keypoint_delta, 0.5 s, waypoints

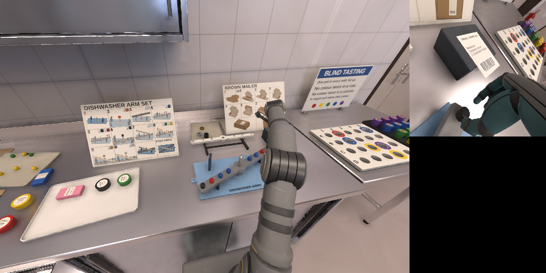R 331 475 570, -20 98 -8, 91 21 36, 18, tips 12 18 104, 12 60 106, 6 37 63. Base. Camera 565, 0 61 80, 100 0 0

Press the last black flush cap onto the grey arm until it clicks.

R499521500492496496499500501t500500500i500500500 B500500500
